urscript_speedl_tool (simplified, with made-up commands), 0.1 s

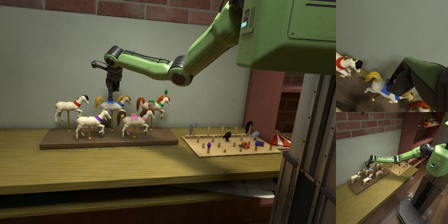R -249 224 1085, -2 100 5, -21 -5 98, 3, tips 16 34 124, 16 60 125, 6 45 63, -10 43 56. Base. Camera 412, 2 25 97, 100 -7 0

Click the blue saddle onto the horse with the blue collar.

speedl(in_tool([-0.010, -0.007, 0.007, 0.00, 0.00, 0.00]), a=5)
rq_move(255)
set_thumb([0.000, 0.000, 0.000])
set_index([0.000, 0.000, 0.000])
set_middle([0.000, 0.000, 0.000])
set_ring([0.000, 0.000, 0.000])
set_base([0.000, 0.000, 0.00])
